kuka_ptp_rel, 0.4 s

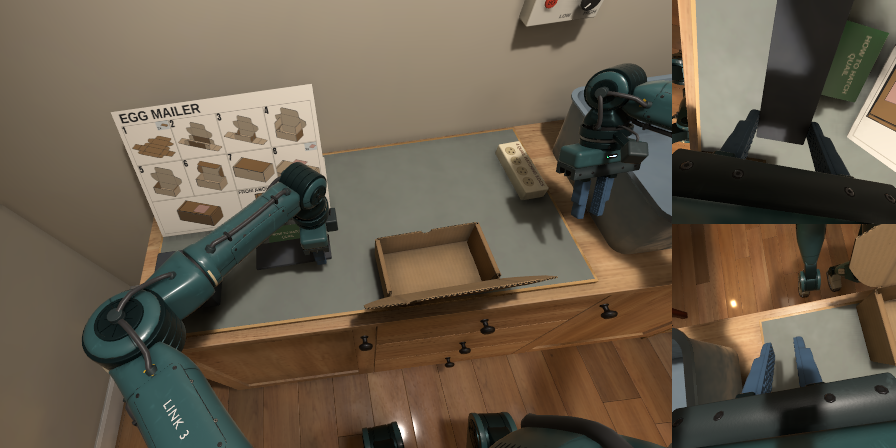R joints 99 36 -108 68 -64 108 -152, 473 -269 168, -50 -2 -86, -5 100 0, 24. L joints 85 43 -94 87 86 -81 -44, 516 228 80, 1 -1 -100, 100 2 1, 57. Torso joints 361. Base. Camera 163 174 718, 53 2 -85, -10 -99 -8

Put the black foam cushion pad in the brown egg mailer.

R: PTP_REL {A1 0.17, A2 -0.21, A3 -0.99, A4 -0.10, A5 0.43, A6 -0.67, A7 -0.29}
L: PTP_REL {A1 4.47, A2 -10.32, A3 1.46, A4 2.99, A5 3.23, A6 -4.52, A7 13.58}
L: GRIP(54.7)
SET_torso({t1 3.0})
